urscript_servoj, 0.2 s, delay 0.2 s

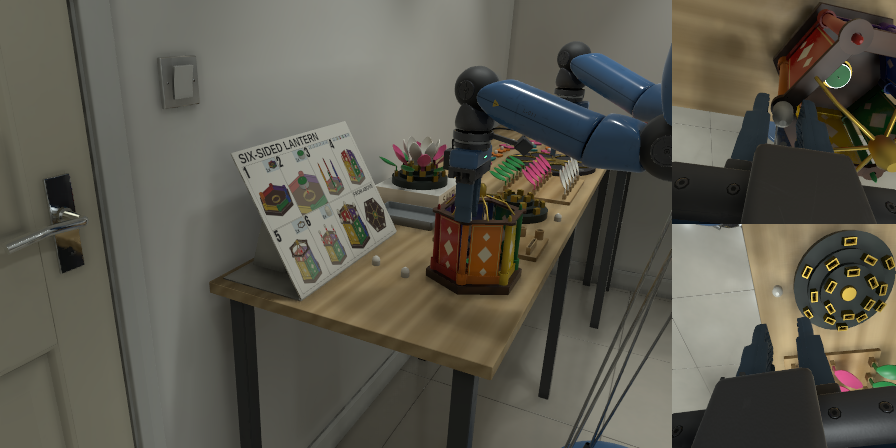R joints 31 -7 118 0 -112 -126, 338 -371 191, 0 1 -100, 100 8 0, 24. L joints -13 -2 108 0 -106 13, 413 137 162, 0 0 -100, 0 -100 0, 27. Torso joints 832. Base. Camera 126 1092 489, 48 -81 -34, -86 -51 0
servoj([0.5436, -0.1185, 2.0675, 0.0042, -1.9535, -2.1913]) # right
rq_move(189) # right
servoj([-0.2346, -0.0270, 1.8801, -0.0030, -1.8530, 0.2346]) # left
rq_move(183) # left
set_torso([0.832])
set_base([0.000, 0.000, 0.0000])

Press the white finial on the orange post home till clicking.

servoj([-0.2360, -0.0210, 1.9224, -0.0034, -1.9007, 0.2358]) # left
